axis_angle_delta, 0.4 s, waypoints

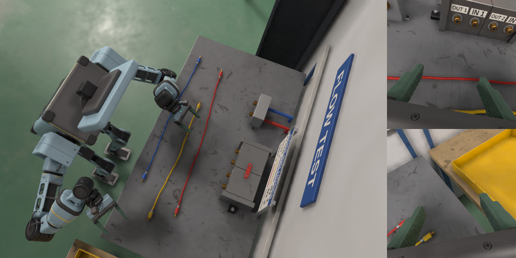R 457 -435 262, 75 -35 -56, -43 -90 -1, 84. L 573 168 137, 82 -8 -57, -10 -100 0, 84. Base. Camera 756 -494 1737, -10 37 -93, 93 37 5

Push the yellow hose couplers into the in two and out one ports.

right position: 2.5 4.0 -4.9; rotation: 0.01 0.08 -1.00 17.0
left position: -0.2 3.3 -1.6; rotation: 0.01 0.01 1.00 26.5
base: 0.0 0.0 0.0
